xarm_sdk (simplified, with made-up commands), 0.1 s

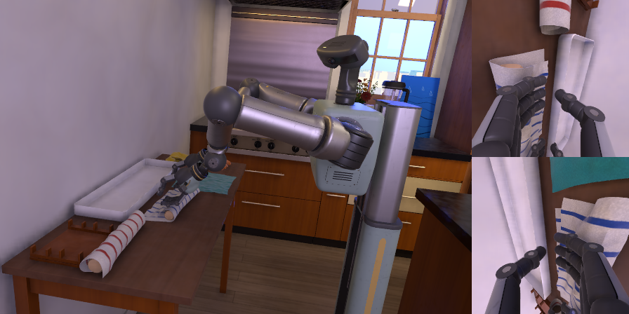R 640 -100 71, 70 -1 -71, -71 0 -70, 13, tips 0 -16 145, 23 15 147, 0 15 147, -23 15 147. L 631 71 71, 75 -1 -66, 66 -1 75, 14, tips 0 17 145, 23 -15 147, 0 -15 147, -23 -15 147. Base. Camera 268 1153 545, 11 -96 -27, -99 -13 8
right.set_servo_cartesian([640.0, -100.4, 70.9, -135.6, -0.6, -90.6])
right.set_gripper_position(90)
right.move_thumb(0.0, -16.3, 144.6)
right.move_index(23.0, 14.9, 146.9)
right.move_middle(0.0, 14.7, 146.9)
right.move_ring(-23.0, 14.8, 146.6)
left.set_servo_cartesian([630.8, 71.2, 71.5, 131.6, 0.2, 89.1])
left.set_gripper_position(93)
left.move_thumb(0.0, 16.7, 144.7)
left.move_index(23.0, -15.0, 146.6)
left.move_middle(0.0, -14.9, 146.7)
left.move_ring(-23.0, -14.6, 146.8)
base.move(0.0, 0.0, 0.0)

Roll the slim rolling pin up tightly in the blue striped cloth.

right.set_servo_cartesian([636.2, -100.0, 65.3, -132.0, -0.5, -90.6])
right.set_gripper_position(94)
right.move_thumb(0.0, -16.9, 144.6)
right.move_index(23.0, 14.8, 147.0)
right.move_middle(0.0, 15.0, 147.0)
right.move_ring(-23.0, 15.3, 147.3)
left.set_servo_cartesian([633.1, 71.5, 66.6, 130.6, 0.5, 89.2])
left.set_gripper_position(94)
left.move_thumb(0.0, 16.0, 145.1)
left.move_index(23.0, -15.4, 147.3)
left.move_middle(0.0, -14.7, 146.7)
left.move_ring(-23.0, -14.5, 146.8)
